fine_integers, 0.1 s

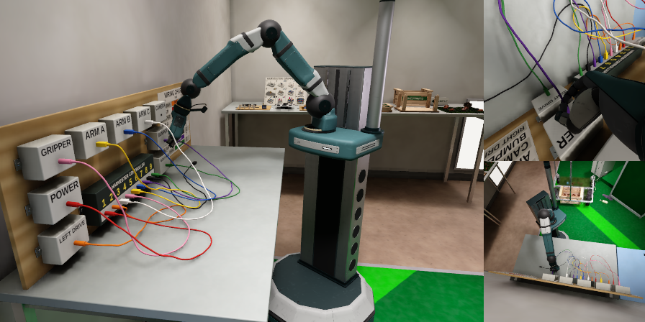R 527 -386 155, -4 -72 -69, 65 51 -56, 0, tips 18 37 105, 20 52 107, 6 45 62. Base. Camera 1203 758 491, -65 -69 -31, -73 69 -1
52701,-38579,15541,9494,25177,-10882,0,1847,3729,10495,1954,5218,10743,624,4537,6232,0,0,0

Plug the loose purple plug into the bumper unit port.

53266,-39297,15740,9639,25076,-10848,44,1958,5101,9772,2194,3893,9884,624,4539,6222,3,0,-5
